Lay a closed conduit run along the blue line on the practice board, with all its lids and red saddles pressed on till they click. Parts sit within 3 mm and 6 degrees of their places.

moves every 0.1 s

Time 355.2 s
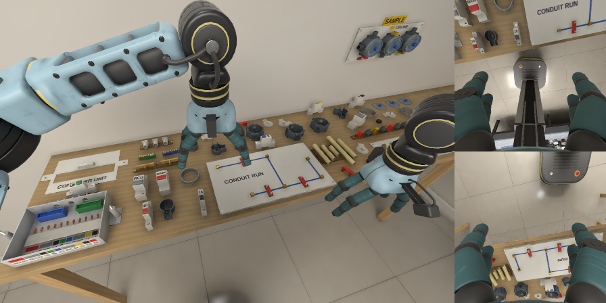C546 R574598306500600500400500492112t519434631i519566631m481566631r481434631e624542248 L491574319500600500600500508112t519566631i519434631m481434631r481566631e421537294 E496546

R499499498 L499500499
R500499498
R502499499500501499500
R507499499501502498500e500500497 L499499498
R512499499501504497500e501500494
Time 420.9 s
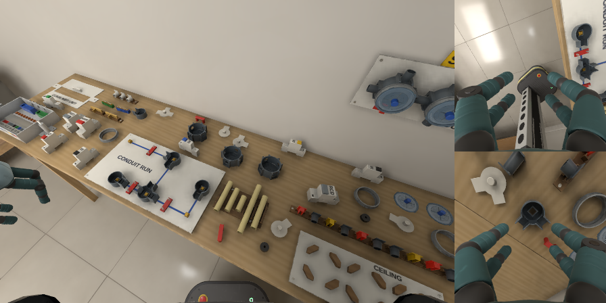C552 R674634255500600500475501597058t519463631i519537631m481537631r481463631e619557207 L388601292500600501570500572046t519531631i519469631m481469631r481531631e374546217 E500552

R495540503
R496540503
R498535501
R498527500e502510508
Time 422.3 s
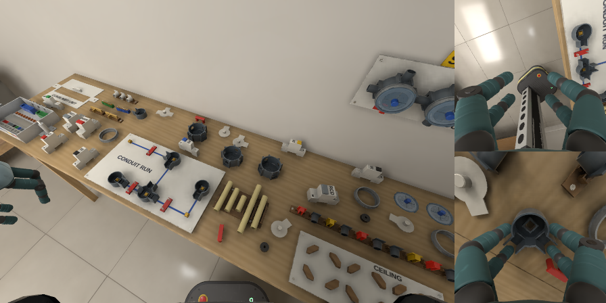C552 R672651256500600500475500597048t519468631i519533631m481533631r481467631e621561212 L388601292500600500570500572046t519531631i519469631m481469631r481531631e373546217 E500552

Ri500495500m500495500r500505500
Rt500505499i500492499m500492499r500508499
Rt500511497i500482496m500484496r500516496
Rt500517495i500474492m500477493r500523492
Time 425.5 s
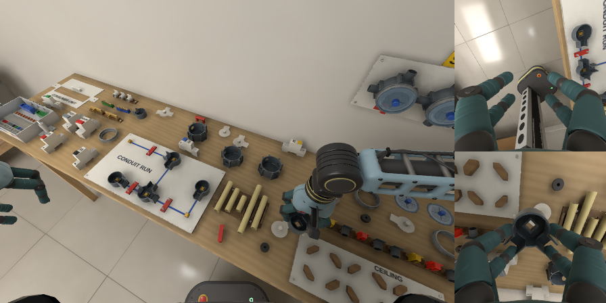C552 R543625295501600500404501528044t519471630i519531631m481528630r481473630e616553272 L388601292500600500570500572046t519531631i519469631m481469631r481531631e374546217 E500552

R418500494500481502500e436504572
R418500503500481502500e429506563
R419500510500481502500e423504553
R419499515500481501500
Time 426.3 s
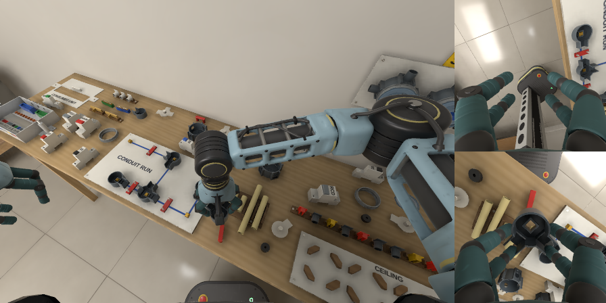C552 R489625303501600499401501483044t519471630i519531631m481528630r481473630e567556304 L388601292500600500570500572046t519531631i519469631m481469631r481531631e374546216 E500552

R428508517501477502500
R436516515501484501500e434510494
R449526512e446514490
R466534508e461518489
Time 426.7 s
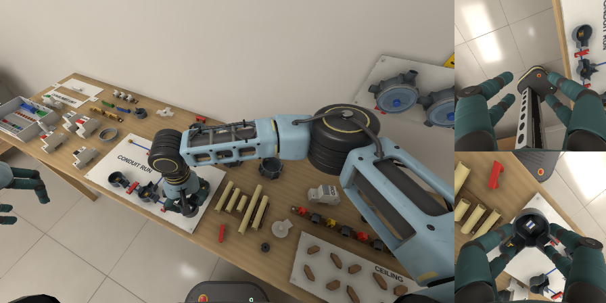C552 R469631308501600499406501466044t519471630i519531631m481528630r481473630e545560303 L388601292500600500570500572046t519531631i519469631m481469631r481531631e375546216 E500552

R481531504e477517491
R492520501e489510495
R498509500e495504498
hold
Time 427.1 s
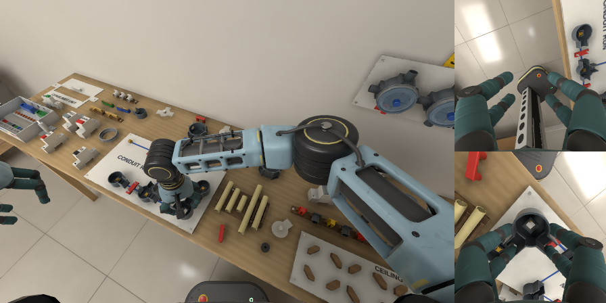C552 R465638309501600499406500466044t519471630i519531631m481528630r481473630e539564301 L388601292500600500570500572046t519531631i519469631m481469631r481531631e374546216 E500552

L501499499
hold
R501499499500500501500t500514497i500474492r500520495
hold
R501502500
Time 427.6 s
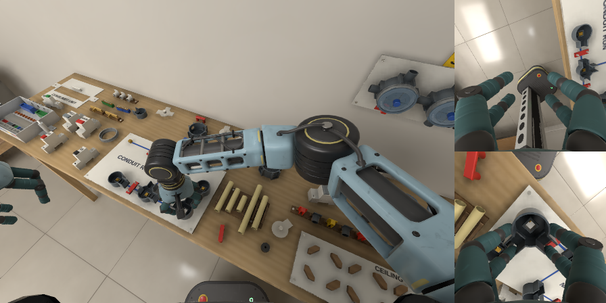C552 R465638309500600500406500466044t519471630i519531631m481528630r481472631e540564301 L388601292500600500570500572046t519531631i519469631m481469631r481531631e374546217 E500552

R502506500499499501500
R502511500499498501500
R502516500
R501517500499499501500
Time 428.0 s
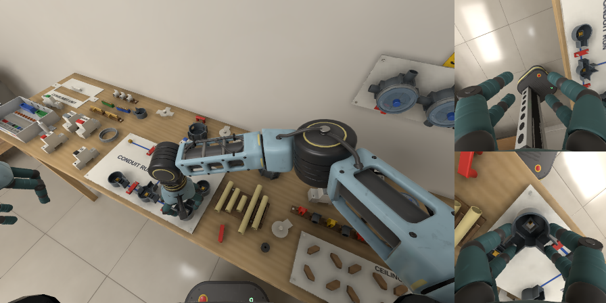C552 R466642309499600498406499465044t519471631i519530631m481528630r481472631e540566300 L388601292500600500570500572046t519531631i519469631m481469631r481531631e374546216 E500552

R501515499
R501512499
R501511499
R501508499
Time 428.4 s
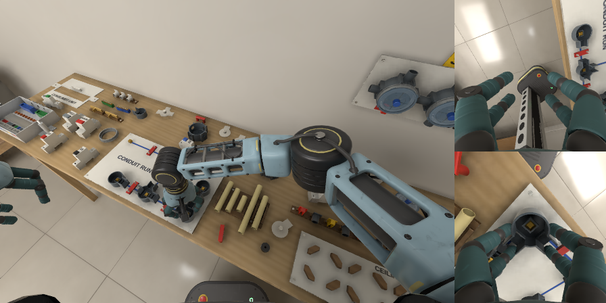C552 R465647309499600498407498465044t519471631i519530631m481528630r481472631e539569300 L388601292500600500570500572046t519531631i519469631m481469631r481531631e374546216 E500552

R501505499
hold
hold
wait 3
R503500499
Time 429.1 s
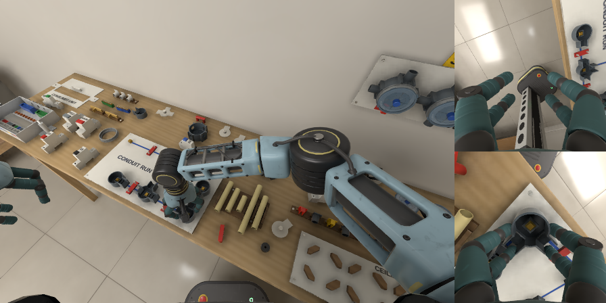C552 R465647309499600498407498465044t519471631i519530631m481528630r481472631e539570299 L388601292500600500570500572046t519531631i519469631m481469631r481531631e374546217 E500552

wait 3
R502499499t499511498i500480495m500484496r500516496
Rt500504499i500493499m500494499r500505499
Rt500499500i500501500m500501500r500499500
R501497499t500497500i500503500m500503500r500497500
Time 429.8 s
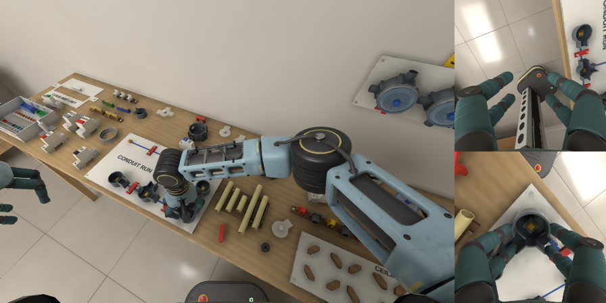C552 R466647309499600498406498465047t519469631i519533631m481530631r481471631e540570300 L388601292500600500570500572046t519531631i519469631m481469631r481531631e375546217 E500552

R501489499t500495500i500504500m500504500r500495500
R501480499t500494500i500505500m500506500r500492500
R503469499t500496500i500504500r500494500
R506462499i500501500m500503500r500497500e509478507
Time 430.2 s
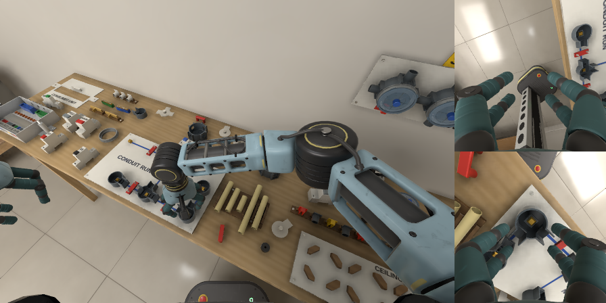C552 R466640309498600498407498465057t519464631i519537631m481535631r481464631e541567300 L388601292500600500570500572046t519531631i519469631m481469631r481531631e374546216 E500552

R517456500499502500500
R529457501497506499500i500499500
R541465501490518497500
R551476502482531496500
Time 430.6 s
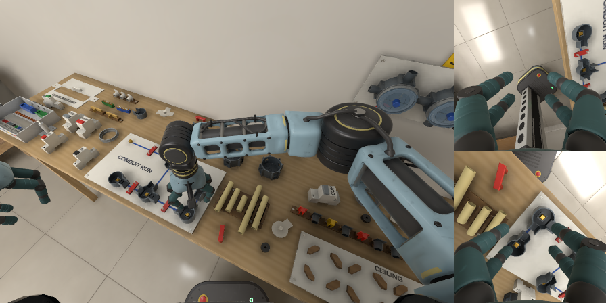C552 R474628310499600495404497472057t519464631i519537631m481536631r481464631e550560304 L388601292500600500570500572046t519531631i519469631m481469631r481531631e375546217 E500552

R561487503476541496500
R568495504474545498500e566510495
R567501503474544501500e571512488
R560505502476540503500
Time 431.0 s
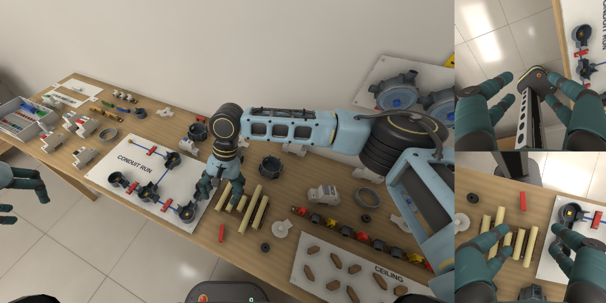C552 R496625310490594467403498526057t519464631i519537631m481536631r481464631e571562303 L388601292500600500570500572046t519531631i519469631m481469631r481531631e374546216 E500552

R550512500483528503500
R540517500
R526514499
R513508499
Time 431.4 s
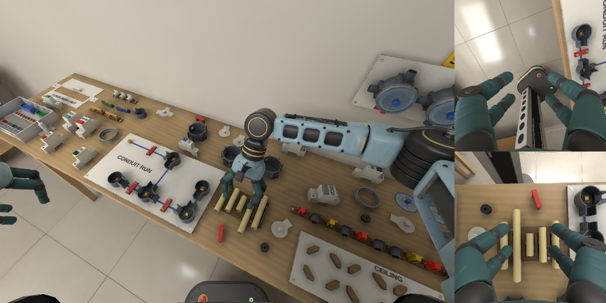C552 R508630311481589459410500543057t519464631i519537631m481536631r481464631e585567297 L388601292500600500570500572046t519531631i519469631m481469631r481531631e374546216 E500552

hold
hold
hold
hold
R501503499t500512500i500488500m500488500r500512500
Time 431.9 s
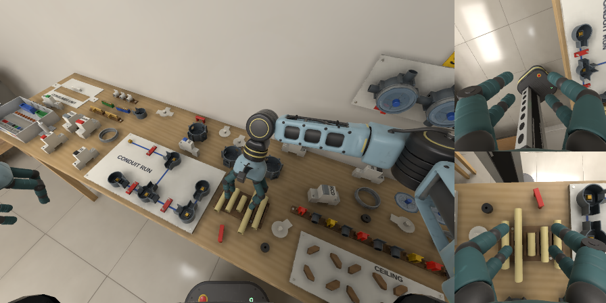C552 R509630311481589459410501543056t519464631i519536631m481535631r481465631e586567297 L388601292500600500570500572046t519531631i519469631m481469631r481531631e374546216 E500552

R501507500
R501510500t500512500i500488500m500488500r500512500
R501511500t500510500i500488500m500489500r500511500
R501511499t500503500i500495499m500495499r500505499
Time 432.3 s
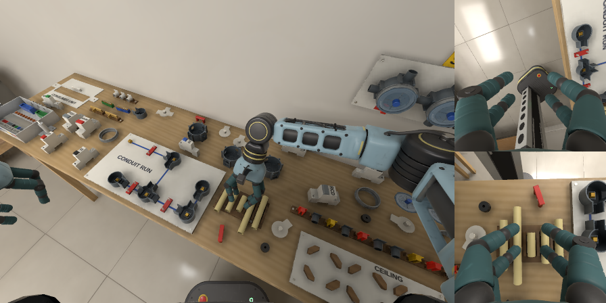C552 R509633311481589459410501543026t519479631i519521631m481521631r481479631e585568297 L388601292500600500570500572046t519531631i519469631m481469631r481531631e374546216 E500552

R501511499t500503500i500496500m500497500r500504500
R500511499501500501500i500497499m500497499r500503499
R500511499t500505499i500492498m500492498r500508498
R500511500t500501500i500499500m500499500r500501500
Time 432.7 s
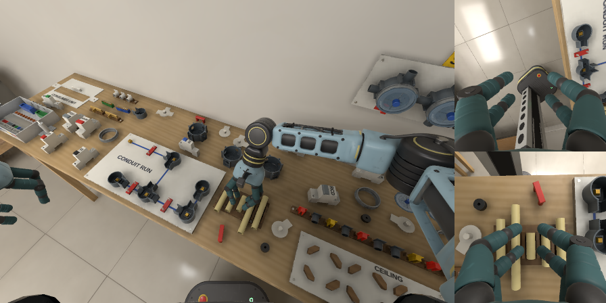C552 R509637311481589459410500543018t519482630i519516630m481516630r481484630e584570297 L388601292500600500570500572046t519531631i519469631m481469631r481531631e374546216 E500552

R501512500t500503499i500495499m500496499r500505499
R501518499t500500501i500500501m500501501r500500501
R501524499t500504499i500495499m500495499r500505499
R501526499t500500501i500500501m500500501r500500501
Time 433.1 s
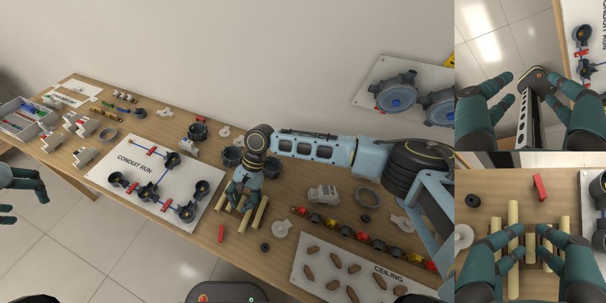C552 R509644311480589459410500543013t519485630i519514630m481514630r481487630e583573296 L388601292500600500570500572046t519531631i519469631m481469631r481531631e374546216 E500552

R501523499t500499500i500503501m500503501r500497501e493508500
R501515499t500498501
Rm500503501
Rr500498501
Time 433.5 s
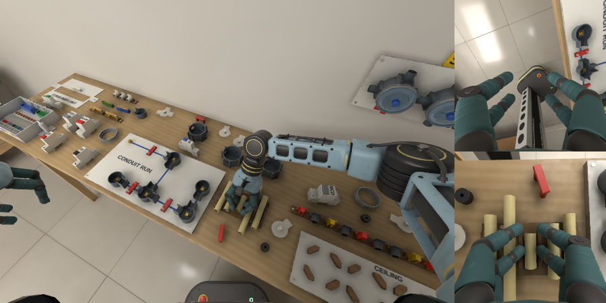C552 R509648312480589460410500543018t519483631i519517631m481516630r481484630e582575297 L388601292500600501570500572046t519531631i519469631m481469631r481531631e374546217 E500552

Rr500497501
Rm500502501
Rm500503501
Rt500505500i500495500m500497501r500498501
hold
Rt500505500i500495500m500497501
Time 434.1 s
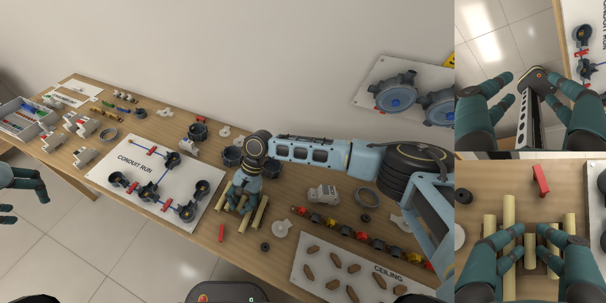C552 R508648312480589460410500543014t519485631i519515631m481515631r481484630e582574297 L388601292500600500570500572046t519531631i519469631m481469631r481531631e374546217 E500552

Rt500505500i500495500m500496500
Rt500505500i500495500m500495500
Rt500505500i500495500m500501500
Rt500505500i500495500m500501500
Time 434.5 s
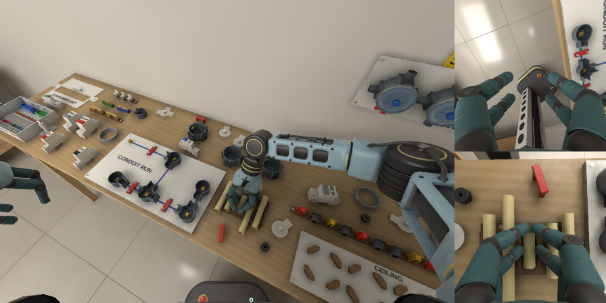C552 R508648312480590460410499543001t519492631i519509631m481514631r481483631e582574297 L388601292500600500570500572046t519531631i519469631m481469631r481531631e374546217 E500552

Rt500502500i500497500m500499500
Rt500503498i500496498m500494498r500505499
Rt500505496i500491495m500488496r500509497
Rt500505497i500492496m500490497r500508497
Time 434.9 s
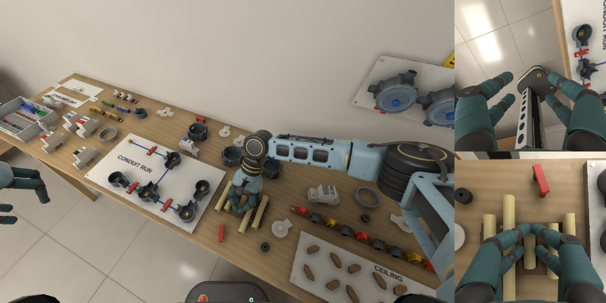C552 R509648312480589460410499543000t519494630i519507631m481513630r481484630e582574297 L388601292500600500570500572046t519531631i519469631m481469631r481531631e374546217 E500552

R502501499t500502499i500497498m500495499r500504499
R502494499
R502485499t500501500i500498499
R500473499r500504499
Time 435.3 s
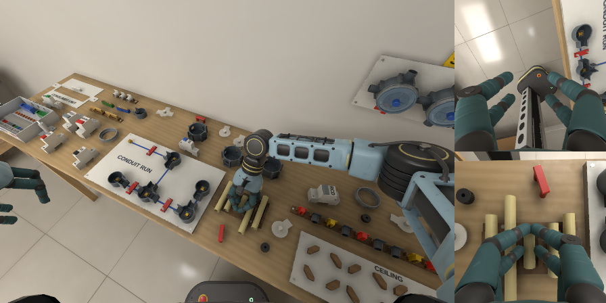C552 R509646311480589460410500543000t519494630i519507630m481513631r481484631e583574296 L388601292500600500570500572046t519531631i519469631m481469631r481531631e374546216 E500552

R498462499
R489456499t500502499i500497499
R475452499e485480512
R456458500499499500500
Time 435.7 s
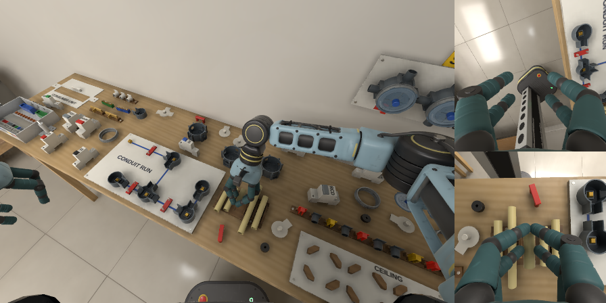C552 R506635311480589460410499543000t519494631i519507630m481513631r481483631e582569298 L388601292500600500570500572046t519531631i519469631m481469631r481531631e374546216 E500552

R437470501
R426488501
R424504501
R436520500e433510500
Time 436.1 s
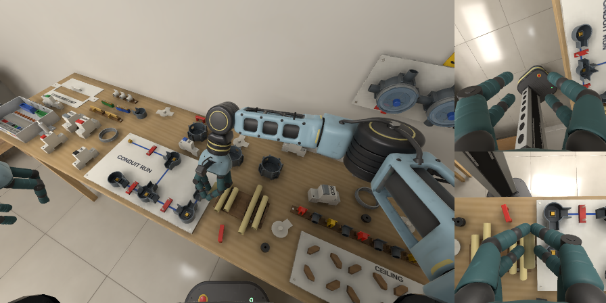C552 R486626312481589458409501542000t519494630i519507630m481513631r481483631e562567303 L388601292500600500570500572046t519531631i519469631m481469631r481531631e374546216 E500552

R455532499e448513495
R475532499501500501500
R490522499
hold
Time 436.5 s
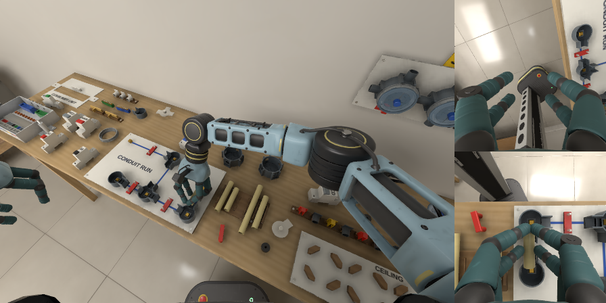C552 R471636312481589458409501542000t519494630i519507630m481513631r481483631e549571301 L388601292500600500570500572046t519531631i519469631m481469631r481531631e375546216 E500552

hold
hold
hold
R500505500502501500500
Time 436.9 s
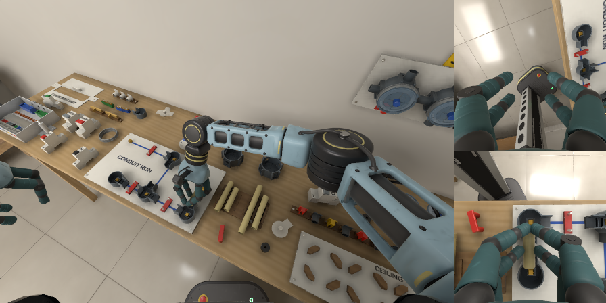C552 R471637312481589459409500542000t519494630i519507630m481513631r481483631e548571301 L388601292500600500570500572046t519531631i519469631m481469631r481531631e374546216 E500552

R499511501503501499500
R499516501
R500518500
R501517499
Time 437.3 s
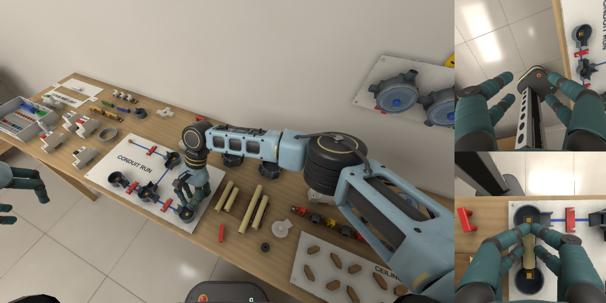C552 R470642313481590461410500543000t519494630i519507630m481513631r481483631e547573300 L388601292500600500570500572046t519531631i519469631m481469631r481531631e374546216 E500552

R501514499
R501509499
hold
hold
hold
